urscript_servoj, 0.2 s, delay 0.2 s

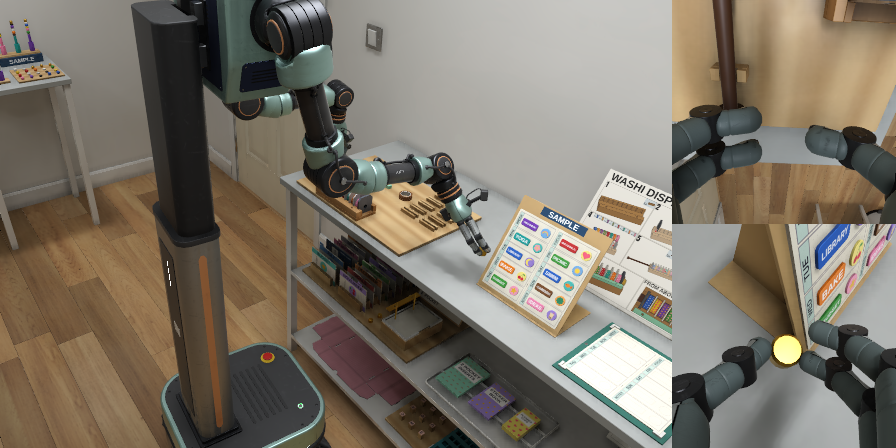R joints 9 -1 73 -39 -66 140, 537 -364 92, 32 -56 -77, -67 -70 23, 21, tips 0 -17 147, 12 25 147, -12 18 147. L joints 9 0 80 -6 -91 7, 458 259 73, -4 10 -99, -99 -13 3, 26, tips 0 22 130, 12 -21 131, -12 -21 130. Torso joints 905. Base. Camera -451 -1199 943, 46 70 -55, 85 -52 4
servoj([0.1604, -0.0097, 1.2821, -0.6728, -1.1433, 2.4439]) # right
rq_move(212) # right
set_thumb([0.000, -0.017, 0.147]) # right
set_index([0.012, 0.025, 0.147]) # right
set_middle([-0.012, 0.018, 0.147]) # right
servoj([0.1610, -0.0035, 1.3918, -0.0997, -1.5936, 0.1290]) # left
rq_move(203) # left
set_thumb([0.000, 0.022, 0.130]) # left
set_index([0.012, -0.021, 0.131]) # left
set_middle([-0.012, -0.021, 0.130]) # left
set_torso([0.905])
set_base([0.000, 0.000, 0.0000])

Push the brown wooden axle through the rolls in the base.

servoj([0.1572, -0.0101, 1.2876, -0.6730, -1.1445, 2.4430]) # right
rq_move(220) # right
set_thumb([0.000, -0.015, 0.146]) # right
set_index([0.012, 0.024, 0.146]) # right
set_middle([-0.012, 0.015, 0.146]) # right
servoj([0.3189, -0.0518, 1.1279, -0.0546, -1.4510, 0.1225]) # left
set_base([0.000, 0.000, 0.0001])
